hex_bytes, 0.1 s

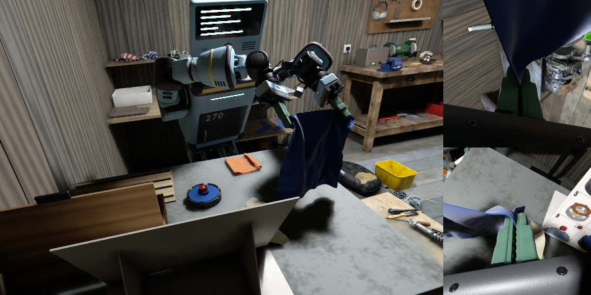R 168 256 696, 31 68 -67, -63 -38 -68, 2. L 356 267 756, 40 63 -66, 12 68 73, 2. Base. Camera 558, -3 42 91, 100 7 0

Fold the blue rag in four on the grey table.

85C84E8787BF8427F9F4C7FA79687685B7DC7F7FFF800800800
